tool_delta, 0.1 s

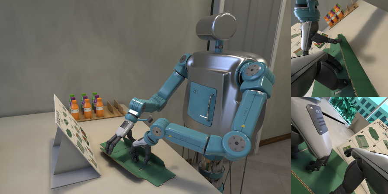R -97 510 881, -3 100 -3, -68 -4 -73, 96, tips 15 -37 105, 21 130 107, 4 130 108. L -9 540 835, 0 100 -1, 82 -1 -57, 31, tips 15 -24 125, 21 -71 126, 4 -70 126. Base. Camera 1408, 1 27 96, 100 -2 0

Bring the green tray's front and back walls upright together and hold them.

R494506512515500500500t501499499i500500500m500500500 L500504516496500500509t500500500i501484501m499498501
